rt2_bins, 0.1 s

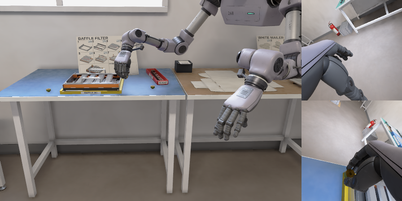R 561 -355 876, -1 0 -100, 79 62 -1, 17, tips 14 29 124, 22 61 126, 5 61 125, -11 54 122, -30 55 109. L 594 425 885, 0 0 -100, -100 0 0, 96, tips 15 12 123, 26 -105 124, 5 -106 125, -16 -106 122, -40 -102 103. Base. Camera 1176 866 1225, -51 -79 -34, -84 54 1

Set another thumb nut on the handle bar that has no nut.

0 138 123 128 128 128 134 248 128 128 128 128 128 128 128 128 128 128 128 128 128 128 128 128 128 128 128 128 128 0 128 128 128 128 128 128 128 128 128 128 128 128 128 128 128 128 128 128
